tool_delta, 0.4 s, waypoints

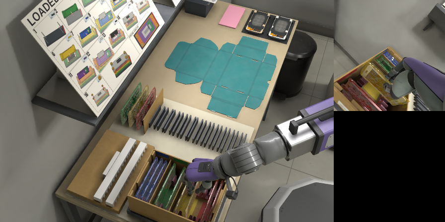R 78 1065 569, -6 100 0, -97 -6 25, 4, tips 15 39 121, 23 59 122, 7 56 123, -8 28 64, -17 31 56. Base. Camera 1205, 0 77 63, 100 0 0

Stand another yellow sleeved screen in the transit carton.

R499499526500500500496t499509497i500498500m499492496r500500498l500500501
